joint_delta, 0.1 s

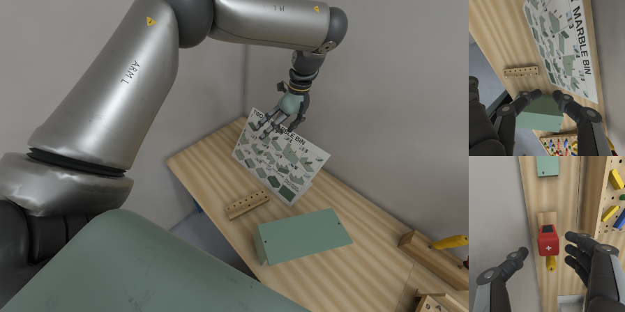R joints 109 57 -133 51 -75 24 -74, 533 -643 253, -1 -1 -100, -92 38 1, 60, tips 0 -40 145, 23 38 146, 0 38 147, -23 37 147. L joints 118 7 -121 72 -74 35 -75, 615 64 369, -1 0 -100, 67 -74 -1, 16, tips 0 18 145, 23 -102 129, 0 -16 147, -23 -102 129. Torso joints 852. Base. Camera 126 30 774, 57 28 -77, 43 -90 0

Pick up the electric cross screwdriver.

R478503509508520494513500t500500500i500501500m500500500r500500500 L500500500500500500500501t500500501i500501500m500500500r500500500 B500500500
